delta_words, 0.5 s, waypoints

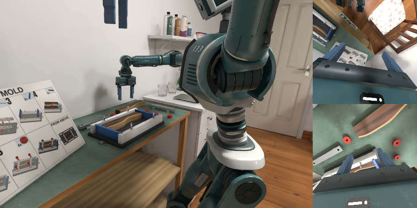R -166 304 1143, 0 100 -1, 73 1 68, 72. L -88 -46 473, 0 100 0, -4 0 -100, 110. Base. Camera 1262, 1 28 96, 100 -4 0

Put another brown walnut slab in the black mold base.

R right 3 down 48 away 79 cw 53 close 3 L right 0 B500500500
